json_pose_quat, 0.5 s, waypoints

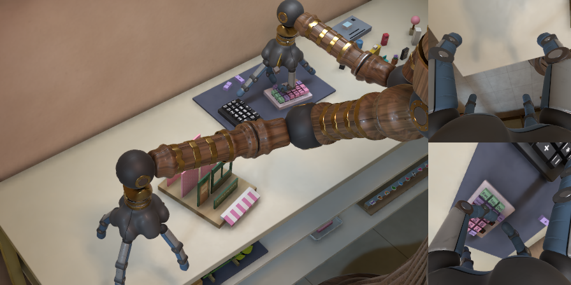R 566 -471 43, 3 4 -100, 79 -61 0, 19, tips 0 -19 163, 145 0 159, 0 19 163, -142 0 161. L 630 358 157, 0 0 -100, 0 -100 0, 195, tips 0 110 179, 110 0 179, 0 -110 179, -110 0 179. Base. Camera 151 1156 1469, 25 -65 -72, -92 -39 3
{"right": {"position": [0.566, -0.471, 0.043], "rotation": [0.013, -0.897, -0.442, -0.025], "gripper": 0.019, "thumb": [0.000, -0.019, 0.163], "index": [0.145, 0.000, 0.159], "middle": [0.000, 0.019, 0.163], "ring": [-0.142, 0.000, 0.161]}, "left": {"position": [0.630, 0.358, 0.157], "rotation": [0.001, -1.000, 0.000, 0.001], "gripper": 0.195, "thumb": [0.000, 0.110, 0.179], "index": [0.110, 0.000, 0.179], "middle": [0.000, -0.110, 0.179], "ring": [-0.110, 0.000, 0.179]}, "base": [0.000, 0.000, 0.000]}

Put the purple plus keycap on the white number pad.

{"right": {"position": [0.565, -0.470, 0.055], "gripper": 0.020, "index": [0.147, 0.000, 0.157], "middle": [0.000, 0.019, 0.164], "ring": [-0.146, 0.000, 0.157]}, "left": {"rotation": [0.001, -1.000, 0.000, 0.000]}}
